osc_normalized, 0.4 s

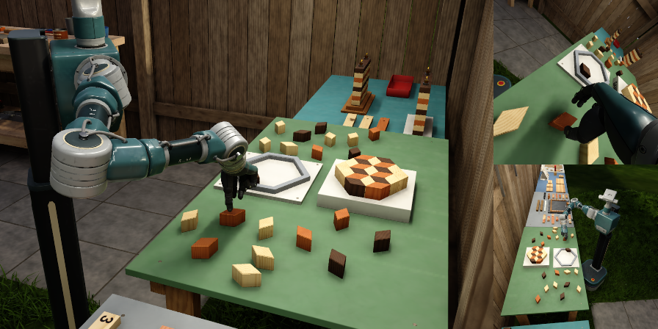R 332 -296 63, 1 1 -100, 57 82 1, 49, tips 15 15 124, 24 79 125, 6 79 125, -10 40 66, -21 39 59. Base. Camera -19 -1319 650, 32 85 -41, 94 -35 1

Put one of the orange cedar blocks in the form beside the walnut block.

[-0.013, -0.027, -0.011, -0.003, -0.002, 0.006, -0.03, 0.000, 0.000, 0.000, 0.000, 0.000, 0.000, 0.000, 0.000, 0.000, 0.000, 0.000, 0.000, 0.000, 0.000, 0.000, 0.000, 0.000, 0.000]
